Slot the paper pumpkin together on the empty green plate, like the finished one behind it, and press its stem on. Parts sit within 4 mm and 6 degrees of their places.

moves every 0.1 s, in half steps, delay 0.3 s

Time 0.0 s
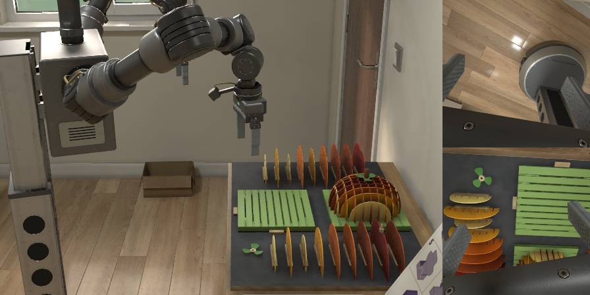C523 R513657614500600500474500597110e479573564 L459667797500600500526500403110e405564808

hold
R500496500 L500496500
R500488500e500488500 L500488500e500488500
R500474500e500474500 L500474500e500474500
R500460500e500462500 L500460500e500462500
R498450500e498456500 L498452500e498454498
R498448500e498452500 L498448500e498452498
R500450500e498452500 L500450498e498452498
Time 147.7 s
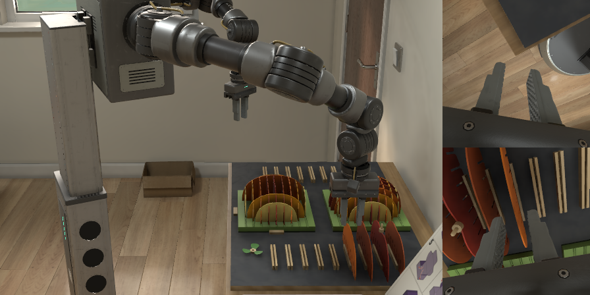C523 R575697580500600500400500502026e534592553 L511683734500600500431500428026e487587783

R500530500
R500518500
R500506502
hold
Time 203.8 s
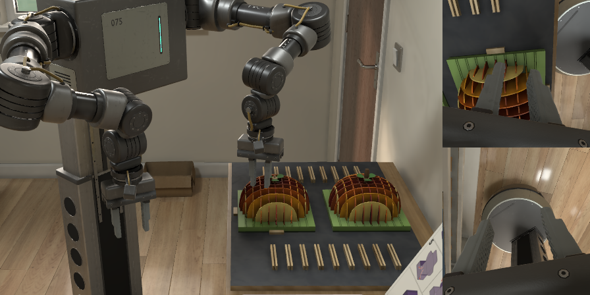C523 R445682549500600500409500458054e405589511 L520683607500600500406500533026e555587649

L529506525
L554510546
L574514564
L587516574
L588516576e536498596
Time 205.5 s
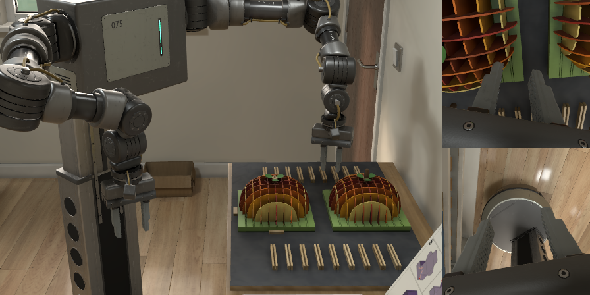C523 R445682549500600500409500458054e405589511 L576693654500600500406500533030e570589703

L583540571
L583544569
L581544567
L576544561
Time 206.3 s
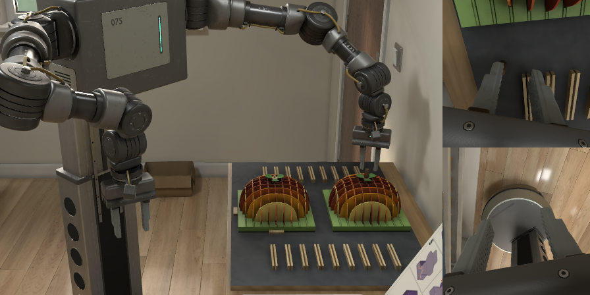C523 R445682549500600500409500458054e405589511 L611707682499600500406499533030e568599707

hold
hold
hold
L500516500
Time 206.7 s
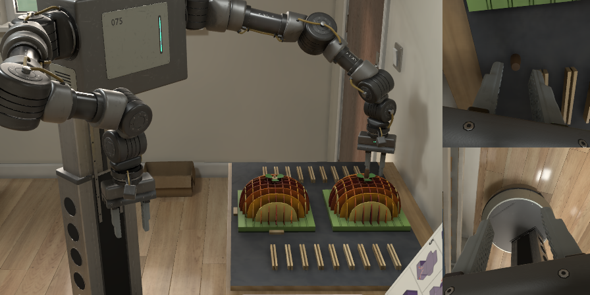C523 R445682549500600500409500458054e405589511 L615712685500600500406500533030e567605704

L500532498
L500540498
L502536498
L502524500
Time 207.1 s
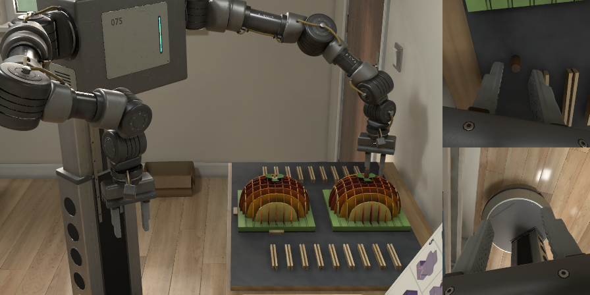C523 R445682549500600500409500458054e405589511 L614715686500600500406500533030e567605703

hold
hold
L500498500500500500470
hold
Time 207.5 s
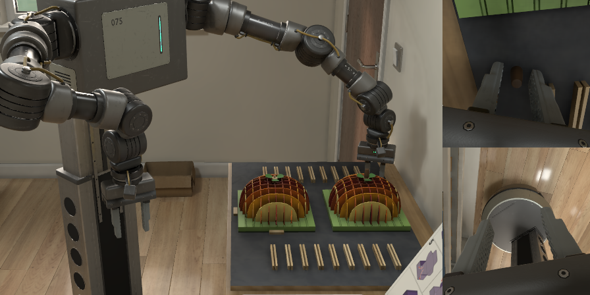C523 R445683549500600500409500458054e405589511 L615721685500600500406500533030e565612699

hold
hold
hold
hold
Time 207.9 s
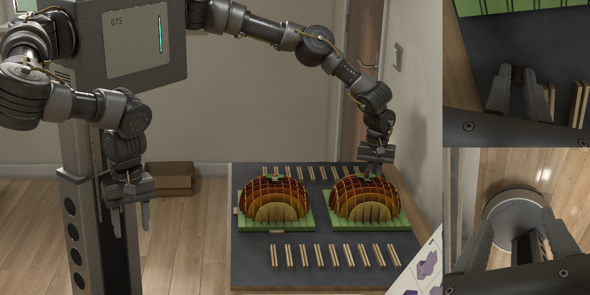C523 R445682549500600500409500458054e405589511 L615721685500600500406500533013e565613699

L498484500
L494464497
L476438489
L459420479
L447406474
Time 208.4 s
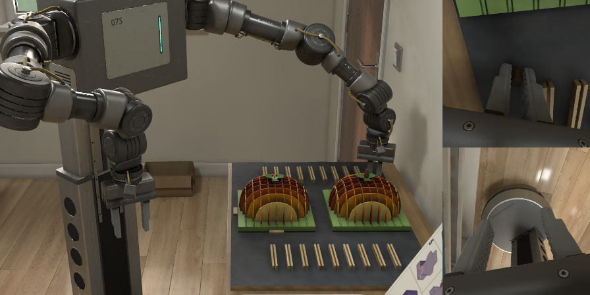C523 R445683549500600500409500458054e405589511 L615719685500600500406500533013e566612699

L442406471
L436410467
L429418464
L421430459e499456522
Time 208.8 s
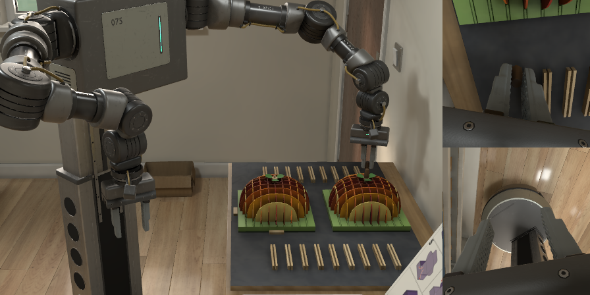C523 R445682549500600500409500458054e405589511 L606702681501600500406501533013e568597711

L412442454
L403460449
L399474448
L399488448
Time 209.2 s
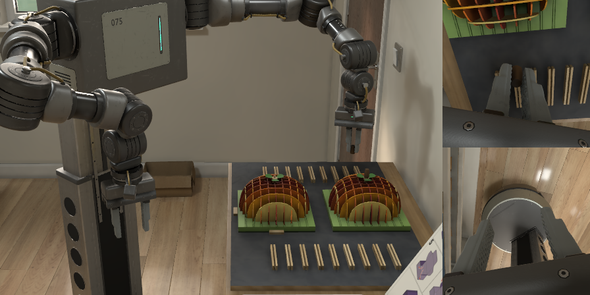C523 R445683549500600500409500458054e405589511 L592686673501600500406501533013e568587720

L397496446e509500457
L397500448e511500442
L397500448
L397500448
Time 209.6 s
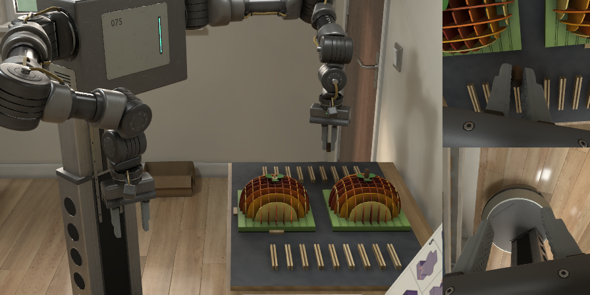C523 R445682549500600500409500458054e405589511 L571682663501600500406501533013e568584718

L397500446
L399502448
L408502453e494508404
L436512467
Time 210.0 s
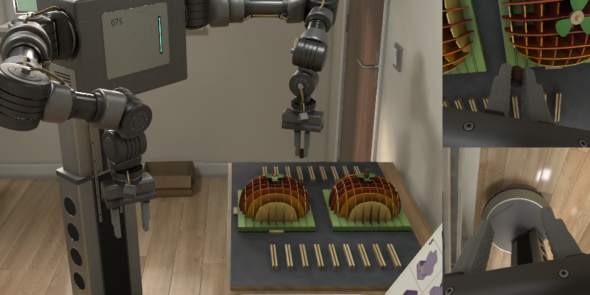C523 R445683549500600500409500458054e405589511 L550682652500600500406500533013e570585705

L466520482
L487518493
L498506500
hold
